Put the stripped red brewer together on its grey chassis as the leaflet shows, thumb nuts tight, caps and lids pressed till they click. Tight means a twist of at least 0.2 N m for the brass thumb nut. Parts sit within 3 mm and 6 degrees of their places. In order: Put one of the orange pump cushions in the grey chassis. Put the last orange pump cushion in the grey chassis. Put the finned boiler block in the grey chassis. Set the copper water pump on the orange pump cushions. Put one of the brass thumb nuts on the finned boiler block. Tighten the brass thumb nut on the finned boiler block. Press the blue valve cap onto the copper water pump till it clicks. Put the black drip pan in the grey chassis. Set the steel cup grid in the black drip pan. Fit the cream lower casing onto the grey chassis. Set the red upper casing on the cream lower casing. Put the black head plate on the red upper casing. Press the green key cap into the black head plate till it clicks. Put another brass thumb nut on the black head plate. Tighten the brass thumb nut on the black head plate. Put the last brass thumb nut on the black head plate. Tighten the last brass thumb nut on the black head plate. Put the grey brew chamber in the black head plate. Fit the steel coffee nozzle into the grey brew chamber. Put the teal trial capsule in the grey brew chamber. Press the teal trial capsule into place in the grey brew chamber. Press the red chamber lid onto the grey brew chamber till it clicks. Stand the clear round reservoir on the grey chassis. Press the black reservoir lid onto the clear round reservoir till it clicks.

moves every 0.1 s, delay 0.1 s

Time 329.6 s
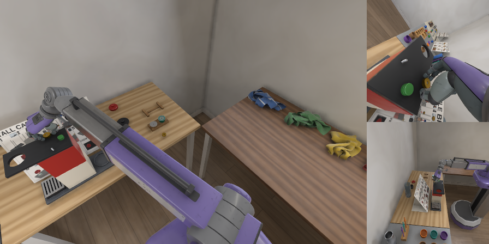C549 R360652362470593520432493427028t515525621i524568622m506569623r493529565l484531556e410608363

R501498504498448500500r499502509l499500509
R501498505498451500500l499501510
R501498504499469500500r500501504l500500506
R501499501499488499500r500501503l500501502
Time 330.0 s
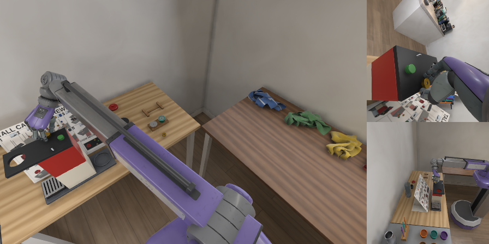C549 R359651363464593494496492400028t515526621i524569623m506569623r492530574l482532565e394607378

Rr500501503l500501502
hold
R502498501500500500500i500495500m500498500r500500502l500500505
Rt500504501i500493500m500494500l500500504
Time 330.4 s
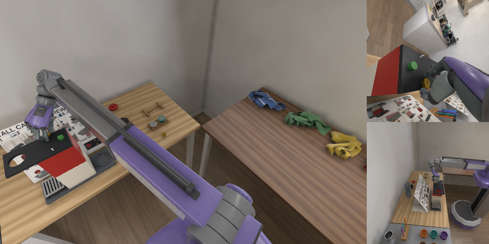C549 R360651362465593492500492400028t515526621i524569623m506569623r492531577l482532567e393608379

R502499500
R501499500500501500500t500504500i499497499m500500499
R501499500500503500500t500501500i499497500m500497499
R502499500500514500500t501506498i499495499m500494498r500500498l500500499
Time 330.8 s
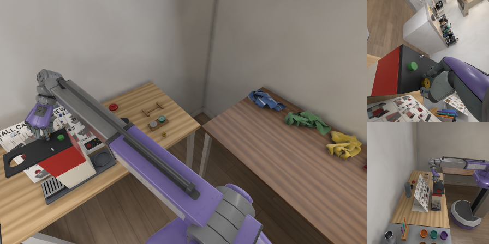C549 R360651363465594492499492400022t515529622i524565623m506567623r492531578l482532570e394608379

R502499499500527500500t501510497i499492499m500491498r500499496l501499496
R502499497500540500500t501509498m500493498l502499496
R501499497500547501500t501509497i498492498m499492497r500499496l502500496
R501499497501551501500t502510496r500499496l502500496
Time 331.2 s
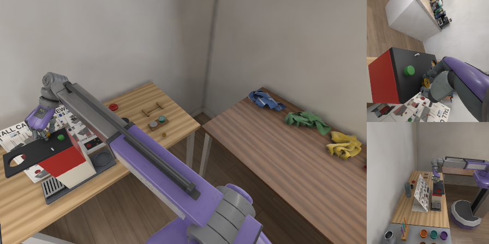C549 R360651362466594508457492410020t514530622i524564623m507566623r492530575l483531566e407608367

R501499497501553501500t502511496r500499496l501499496
R500499498500552501500i499492499r500499496l501499496
R500499498500553501500r500499496l500499496
R499499498501553501500i499491498r500499496
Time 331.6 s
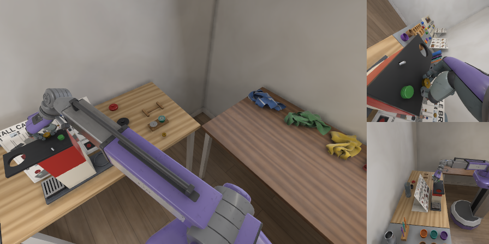C549 R360652362481594528407492464019t514531621i524565623m506565623r492529571l484530561e415608345

R498499499501553501500r500499496l500500498
R498499499501551500500r500500496l500501498
R498499500501552500500
R498499501502552500500
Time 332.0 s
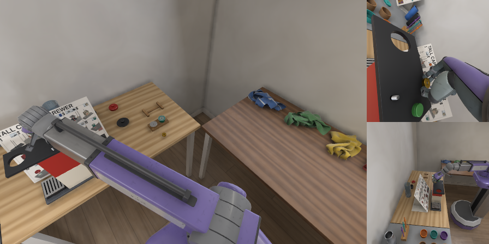C549 R359652362506594533408493539019t514531621i525564623m506565623r492528566l483531557e404608326

R498499501502553499500t503510497r500500497
R499499502501553499500
R499499503501553499500
R500499503500553499500
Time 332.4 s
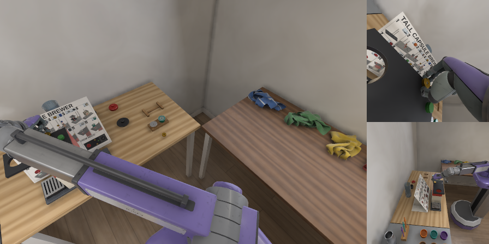C549 R359652362527594520461492592019t515530621i525564623m506565623r492528565l483531557e380608321

R500499503500550499500
R500499501501532499500
R501499500
R502499499500502499500
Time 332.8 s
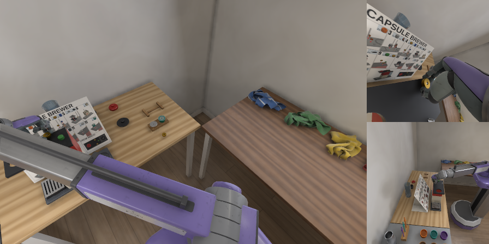C549 R359652362534594502516492598019t514530621i525563623m506564623r492528564l483531557e365607325

hold
Rt503509498i498495499m500496499
Rt501503500i499498500m500499500r500500499
R502499499500497500500t500499500i501500500m500500499r500499500
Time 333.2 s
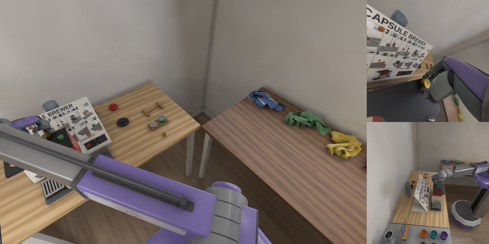C549 R359652362535594502516492598020t514530621i524564623m506565623r492528564l483531557e365607325

R502499499500486500500i501500500m500500499r499500500
R502499498500473500500t500499500m500500499r500500499
R503499497500461500500t500499500i499501500m500501500r500501500
R504499497500452500500t499497500i500504500m500502500
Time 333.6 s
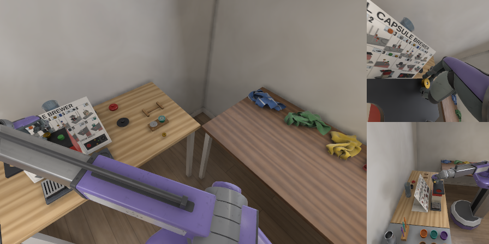C549 R359651362533594511489492599023t515528622i525565623m506566623r492528565l483531557e375607321

R505499497501448501500i500504500m500502500
R505499498501447502500t500497500i500501499r500500499
R506499499500448502500
R506499500500448501500t500498500
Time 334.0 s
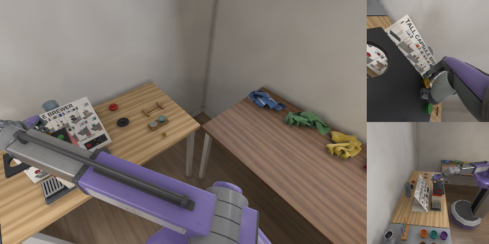C549 R359652362517594531424493565027t514526621i525568623m506569623r492529565l483531557e400608323

R505499501500448501500
R505499502500447502500t500498500
R505499503500447502500t501500500i499502500r499503513l499501514
R505499503499447501500t502507499i499500500m500497499r499502511l499501513
